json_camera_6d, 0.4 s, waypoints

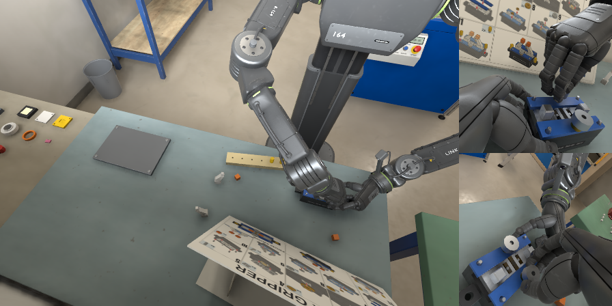R 256 119 652, -1 55 84, 100 -2 3, 15, tips 13 26 104, 20 53 105, 6 53 105, -8 34 50, -18 33 45. L 300 125 686, -80 8 59, 31 -80 51, 35, tips 13 -7 105, 13 -72 105, 5 -37 52, -8 -36 47, -18 -36 43. Base. Camera 677, -1 -54 -84
{"right": {"position": [0.256, 0.119, 0.652], "rotation": [-0.028, -0.838, 0.545, 1.000, -0.016, 0.027], "gripper": 0.015, "thumb": [0.013, 0.026, 0.104], "index": [0.020, 0.053, 0.105], "middle": [0.006, 0.053, 0.105], "ring": [-0.008, 0.034, 0.050], "little": [-0.018, 0.033, 0.045]}, "left": {"position": [0.300, 0.125, 0.686], "rotation": [-0.515, -0.593, -0.619, 0.305, -0.802, 0.514], "gripper": 0.035, "thumb": [0.013, -0.007, 0.105], "index": [0.013, -0.072, 0.105], "middle": [0.005, -0.037, 0.052], "ring": [-0.008, -0.036, 0.047], "little": [-0.018, -0.036, 0.043]}, "base": [0.000, 0.000, 0.000]}

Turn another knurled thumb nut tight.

{"right": {"position": [0.257, 0.118, 0.652], "rotation": [0.649, -0.638, 0.415, 0.761, 0.544, -0.353], "gripper": 0.000, "thumb": [0.013, 0.041, 0.099], "index": [0.018, 0.045, 0.103], "middle": [0.005, 0.047, 0.103], "ring": [-0.008, 0.035, 0.048], "little": [-0.017, 0.034, 0.044]}, "left": {"position": [0.299, 0.125, 0.686], "rotation": [-0.515, -0.593, -0.619, 0.306, -0.802, 0.513], "gripper": 0.020, "thumb": [0.014, -0.024, 0.103], "index": [0.014, -0.054, 0.103], "middle": [0.005, -0.037, 0.052], "ring": [-0.008, -0.036, 0.047], "little": [-0.018, -0.035, 0.043]}, "base": [0.000, 0.000, 0.000]}
